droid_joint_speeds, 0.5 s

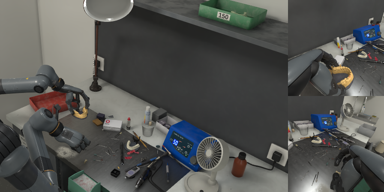R joints 17 19 -55 114 -19 -114 130, 484 -84 69, 39 14 -91, 31 -95 -1, 7, tips 17 30 108, 25 63 109, 6 44 75, -13 40 67. L joints 36 46 -42 111 47 -57 56, 600 46 143, -7 -44 -89, -98 20 -2, 55, tips 17 -11 124, 26 -79 125, 6 -86 125, -14 -43 56. Torso joints 672. Camera -270 -986 1044, 68 52 -52, 64 -77 7

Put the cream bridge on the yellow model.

[-0.28, -0.36, 0.18, -0.29, -0.41, -0.01, 0.08, 0.93, 0.000, 0.000, 0.000, 0.000, 0.000, 0.000, 0.000, 0.000, 0.000, 0.000, 0.000, 0.000, 0.00, 0.00, 0.00, 0.00, 0.00, 0.00, 0.00, 0.59, 0.000, 0.000, 0.000, 0.000, 0.000, 0.000, 0.000, 0.000, 0.000, 0.000, 0.000, 0.000, 0.000]
